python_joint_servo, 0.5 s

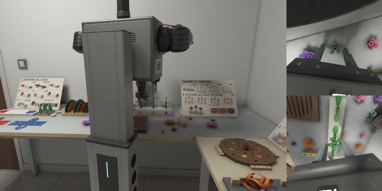R joints 96 3 -111 93 -69 5 56, 492 -35 199, -1 0 -100, 83 56 0, 44. L joints 72 -5 -122 26 -53 13 121, 658 118 20, 12 -3 -99, -21 -98 0, 58. Torso joints 854. Base. Camera -741 -369 474, 92 32 -24, 32 -95 -1
right.servo_j([1.673, 0.051, -1.941, 1.626, -1.200, 0.089, 0.975])
right.gripper.move(0.044)
left.servo_j([1.252, -0.096, -2.125, 0.462, -0.924, 0.228, 2.113])
left.gripper.move(0.058)
torso.move(0.854)
base.move(0.000, 0.000, 0.000)

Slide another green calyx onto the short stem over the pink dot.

right.servo_j([1.596, 0.037, -1.980, 1.572, -1.162, 0.030, 0.938])
right.gripper.move(0.040)
left.servo_j([1.233, -0.120, -2.153, 0.404, -0.913, 0.262, 2.104])
left.gripper.move(0.040)
